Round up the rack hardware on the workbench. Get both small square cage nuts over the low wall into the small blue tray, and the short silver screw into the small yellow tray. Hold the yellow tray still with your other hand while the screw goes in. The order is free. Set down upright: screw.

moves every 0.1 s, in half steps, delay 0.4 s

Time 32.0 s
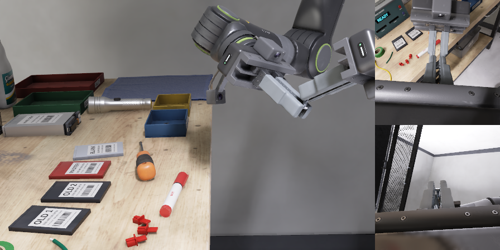C518 R534552416548543423572531562018e556549509 L534546418432548555572531562005e628547427

R500496504
R498492510
R491488524
R481484542503498503500
R473482564507498510497 L499498502
R469486587510496518500 L494498499502498496500
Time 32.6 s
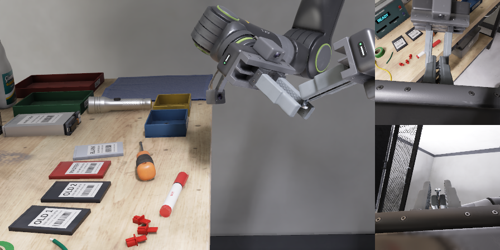C518 R533552417548543423572531562024e555549510 L534546418432548555572531562005e628547427

R469492602515494525500 L485498493503494493500
R467496610520494529500 L477498487504490486500
R465500614519492531500 L469502481506488483500
R465504616521492531500 L464506477506488481500
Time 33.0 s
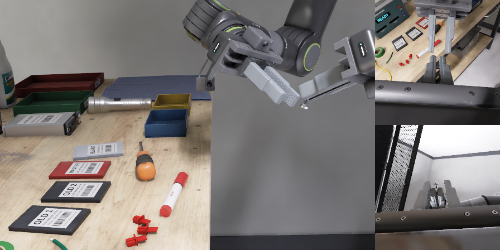C518 R528549427546548425570532564024e549548521 L534546418432548555572531562005e627547426

R464506618521492531500 L462512476507486479500
R465508616521492531500 L461518475506484477500
R466510617521492531500 L464522477506486478500
R466512618521494531500 L472522480506488483500
